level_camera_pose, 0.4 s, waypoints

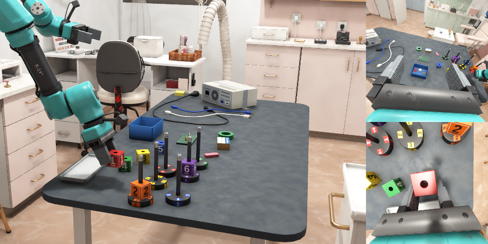R -205 481 1228, 39 91 -11, -26 -1 -97, 40. L -333 180 1697, 97 22 -14, -14 2 -99, 94. Camera 563, 1 29 96, 100 -3 0
R449620557539591489474499403040 L417545674597522486486502401094

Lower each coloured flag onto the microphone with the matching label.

R473599579537591483460499408030
